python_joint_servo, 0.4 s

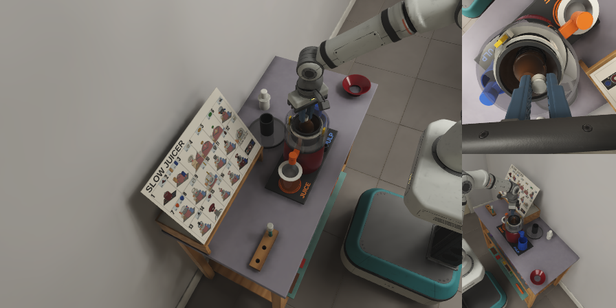R joints -13 20 109 1 52 50, 533 108 301, 0 1 -100, 61 80 0, 16. Torso joints 542. Camera 349 774 1177, 33 -43 -84, -89 -45 -12
arm.servo_j([-0.222, 0.348, 1.894, 0.009, 0.901, 0.867])
arm.gripper.move(0.016)
torso.move(0.542)

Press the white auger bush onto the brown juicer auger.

arm.servo_j([-0.184, 0.341, 1.910, -0.003, 0.891, 0.748])
arm.gripper.move(0.000)
